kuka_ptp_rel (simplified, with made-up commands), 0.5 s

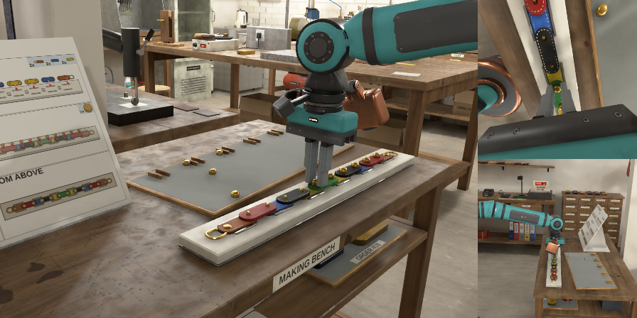R joints 5 4 99 0 76 104, 697 -57 44, 1 0 -100, 95 -32 1, 14. Camera 512 704 333, 38 -87 -32, -91 -41 2

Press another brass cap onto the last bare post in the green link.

PTP_REL {A1 0.01, A2 -0.13, A3 -0.48, A4 0.06, A5 0.55, A6 0.00}
GRIP(24.7)
